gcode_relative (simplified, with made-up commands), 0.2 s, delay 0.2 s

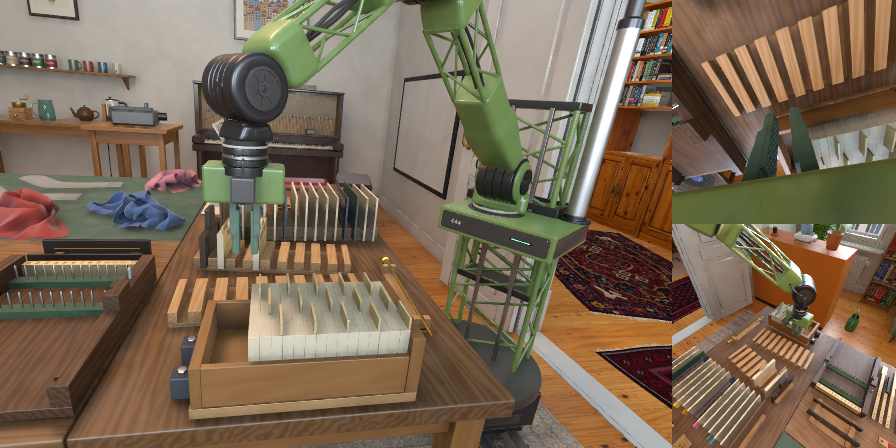R 980 20 114, 0 0 -100, -83 56 0, 16. Base. Camera 1241 493 346, -65 -69 -31, -74 67 7

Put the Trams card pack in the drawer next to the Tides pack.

G91 G1 X-13.1 Y-44.6 Z-2.3 A0.1 B-0.1 C-0.8 S16.0
